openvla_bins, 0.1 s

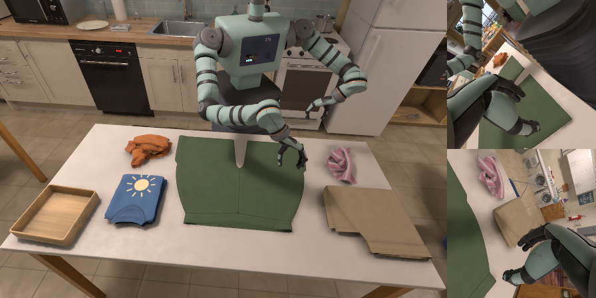R 228 52 795, -5 90 44, 100 7 -3, 48, tips 12 9 104, 18 70 106, 3 69 105. L 407 -143 1018, -3 72 69, 99 9 -5, 48, tips 13 -9 104, 18 -70 106, 3 -70 105. Base. Camera 1610, 2 -72 -70

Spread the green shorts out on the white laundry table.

127 129 127 128 128 128 151 128 128 128 128 128 128 128 128 128 127 129 127 128 128 128 153 128 128 128 128 128 128 128 128 128 128 128 128
